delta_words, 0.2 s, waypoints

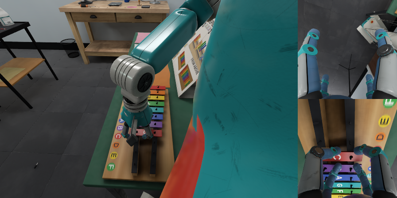R -32 367 224, 1 100 1, -68 -1 74, 39, tips 0 -26 122, 26 0 122, 0 26 122, -26 0 122. L -490 -85 -112, 1 100 0, 50 -1 87, 126, tips 0 73 123, 73 0 123, 0 -73 123, -73 0 123. Base. Head -60 45. Camera 424, 0 71 71, 100 0 0

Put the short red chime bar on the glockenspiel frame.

R right 0 open 5t500497501i503500501m500502501r498500501 B500500500 E500500
